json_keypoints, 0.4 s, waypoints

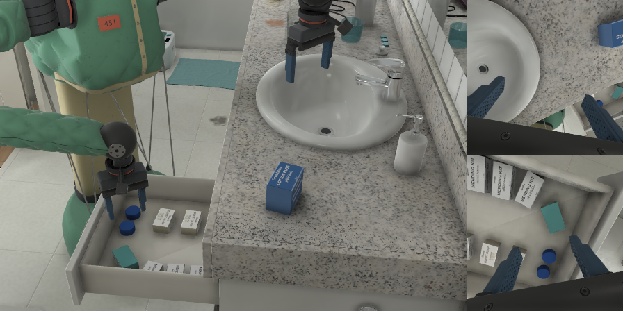R 650 -301 183, 0 0 -100, -26 -97 0, 69. L 789 157 481, 0 0 -100, 0 -100 0, 110. Camera 1609 -745 1093, -63 51 -59, 63 78 1
{"right": {"points": [649.5, -300.9, 303.3, 660.9, -257.9, 183.3, 638.2, -343.7, 183.3]}, "left": {"points": [789.3, 156.3, 601.0, 789.1, 91.6, 480.8, 789.0, 221.6, 481.2]}}

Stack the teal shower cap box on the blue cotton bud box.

{"right": {"points": [642.8, -320.2, 183.9, 648.3, -276.2, 63.9, 637.2, -364.2, 64.0]}, "left": {"points": [789.3, 156.5, 601.1, 789.2, 91.8, 481.0, 789.1, 221.8, 481.2]}}
